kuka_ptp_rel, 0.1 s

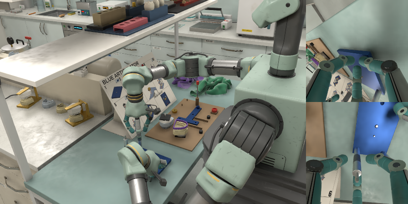R joints 81 9 -81 83 -139 118 145, 517 14 106, 0 0 -100, 38 92 0, 41, tips 0 -29 146, 25 13 146, -24 15 146. L joints 19 35 -26 126 -142 101 118, 385 96 34, 11 -66 -74, -11 74 -67, 11, tips 0 13 146, 12 -7 146, -12 -6 147. Torso joints 445. Base. Camera -81 758 763, 50 -72 -48, -84 -54 -6

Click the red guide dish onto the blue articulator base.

R: PTP_REL {A1 0.15, A2 0.00, A3 0.03, A4 0.06, A5 0.08, A6 0.12, A7 0.00}
R: GRIP(42.0)
R: SET_middle({middle_x 0.2, middle_y -1.0, middle_z -0.1})
L: PTP_REL {A1 0.11, A2 0.04, A3 0.04, A4 0.03, A5 0.07, A6 0.10, A7 0.03}
L: GRIP(21.4)
